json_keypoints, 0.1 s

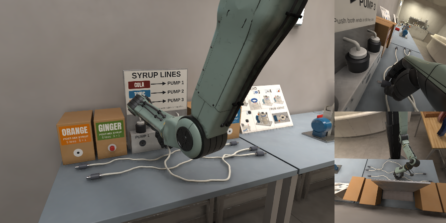R 585 -222 60, 25 -15 -96, -51 -86 0, 13, tips 19 40 148, 31 72 150, 8 73 149, -14 51 67. Base. Camera -28 319 438, 72 -64 -26, -67 -74 -1
{"arm": {"points": [554.8, -203.4, 174.9, 593.5, -207.4, 60.2, 576.5, -236.0, 60.2], "thumb": [19.1, 40.1, 148.4], "index": [31.3, 72.3, 150.5], "middle": [8.4, 72.5, 149.1], "ring": [-13.5, 51.5, 67.2]}, "base": [0.0, 0.0, 0.000]}

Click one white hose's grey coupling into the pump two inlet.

{"arm": {"points": [569.5, -208.9, 174.8, 604.6, -218.9, 60.1, 594.3, -236.0, 60.1], "thumb": [21.3, 61.8, 141.0], "index": [28.6, 60.6, 146.2], "middle": [7.8, 63.5, 145.1], "ring": [-13.5, 51.6, 67.2]}, "base": [0.2, 0.0, 0.000]}
